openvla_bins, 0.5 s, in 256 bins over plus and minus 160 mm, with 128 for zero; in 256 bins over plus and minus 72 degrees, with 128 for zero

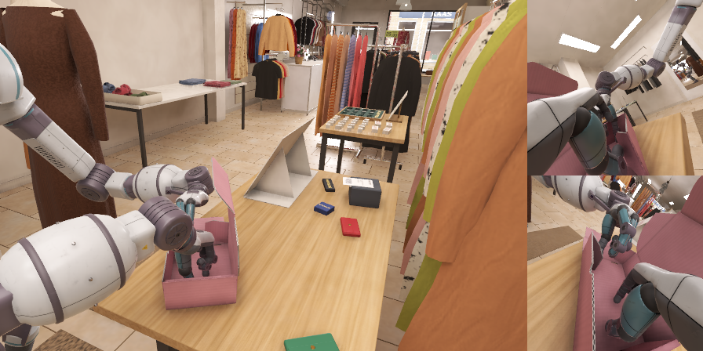R -159 255 824, 5 93 36, 35 -35 87, 22, tips 20 28 153, 22 87 155, 8 54 93. L -219 174 892, -1 91 -41, -14 41 90, 33, tips 23 -21 138, 24 -95 139, 8 -54 93. Base. Camera 581, 4 -92 -38

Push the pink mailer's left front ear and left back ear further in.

128 128 128 128 128 128 13 129 129 128 128 128 128 128 128 128 130 126 131 128 128 128 71 129 128 128 128 128 128 128 128 128 128 128 128
